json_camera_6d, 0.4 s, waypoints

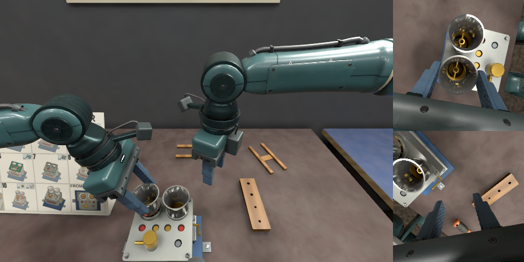R 38 86 392, 0 80 60, 49 -52 70, 46. L -109 134 377, 41 73 55, 0 60 -80, 57. Base. Head 0 37. Camera 516, 0 -80 -60
{"right": {"position": [0.038, 0.086, 0.392], "rotation": [-0.871, -0.299, 0.389, 0.491, -0.523, 0.697], "gripper": 0.046}, "left": {"position": [-0.109, 0.134, 0.377], "rotation": [0.912, -0.328, -0.247, -0.001, 0.600, -0.800], "gripper": 0.057}, "base": [0.000, 0.000, 0.000], "head": [-0.002, 0.646]}

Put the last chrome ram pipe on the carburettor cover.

{"right": {"position": [0.039, 0.086, 0.391], "rotation": [-0.871, -0.303, 0.386, 0.490, -0.521, 0.698], "gripper": 0.046}, "left": {"position": [-0.107, 0.140, 0.382], "rotation": [0.912, -0.328, -0.247, -0.001, 0.601, -0.799], "gripper": 0.051}, "base": [0.000, 0.000, 0.000], "head": [0.002, 0.648]}
